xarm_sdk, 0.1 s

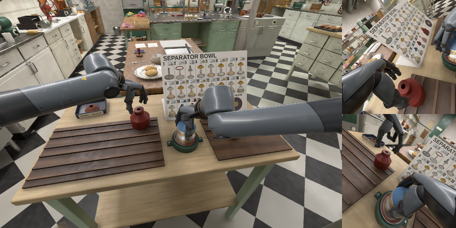R 544 -22 80, -4 10 -99, 91 42 1, 66, tips 20 11 126, 27 87 126, 6 100 125, -16 84 121. L 631 174 122, 1 -1 -100, -90 43 -1, 61, tips 17 -8 124, 27 -86 124, 6 -84 124, -13 -40 66. Base. Head 3 40. Camera 135 5 494, 77 4 -64, 6 -100 0
right.set_servo_cartesian([544.5, -22.4, 80.3, 179.7, -5.9, 114.6])
right.set_gripper_position(582)
right.move_thumb(20.4, 11.0, 125.9)
right.move_index(27.1, 86.5, 126.4)
right.move_middle(5.6, 100.1, 124.8)
right.move_ring(-15.9, 83.8, 121.5)
left.set_servo_cartesian([631.4, 173.9, 121.8, -179.3, -0.2, -115.3])
left.set_gripper_position(537)
left.move_thumb(16.8, -8.0, 123.8)
left.move_index(27.2, -86.2, 124.4)
left.move_middle(5.6, -84.2, 124.3)
left.move_ring(-13.1, -40.0, 66.3)
base.move(0.0, 0.0, 0.0)
head.move(3.3, 39.7)

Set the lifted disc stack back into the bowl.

right.set_servo_cartesian([544.7, -22.5, 72.3, 179.7, -5.9, 114.6])
right.set_gripper_position(451)
right.move_thumb(20.4, 20.7, 125.7)
right.move_index(26.3, 83.4, 126.4)
right.move_middle(5.6, 100.3, 124.8)
right.move_ring(-16.0, 80.2, 121.2)
left.set_servo_cartesian([630.3, 174.7, 107.4, -179.3, -0.2, -115.3])
left.set_gripper_position(507)
left.move_thumb(16.8, -9.5, 123.8)
left.move_index(26.4, -83.0, 124.4)
left.move_middle(5.6, -83.9, 124.3)
left.move_ring(-13.3, -40.1, 65.9)
head.move(3.2, 39.7)
